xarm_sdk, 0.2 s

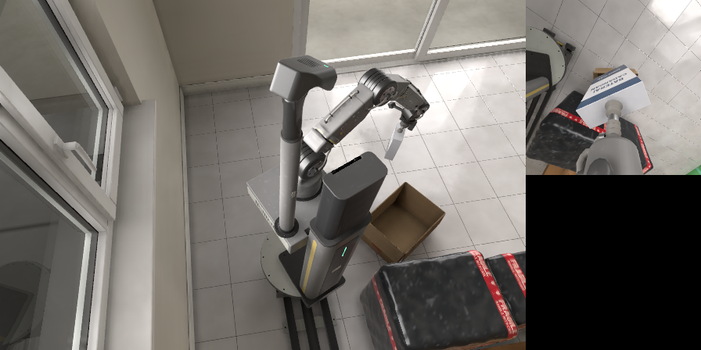R 86 -558 847, 11 -2 -99, 42 -91 6, 0. Base. Camera -493 470 2154, 46 -25 -85, -52 -85 -3
arm.set_servo_cartesian([85.5, -558.2, 847.2, 176.5, -5.2, 24.9])
arm.set_gripper_position(0)
base.move(0.0, 0.0, 0.0)

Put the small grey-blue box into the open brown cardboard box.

arm.set_servo_cartesian([86.1, -557.8, 848.2, 176.5, -5.2, 24.9])
base.move(0.6, 0.1, -5.1)
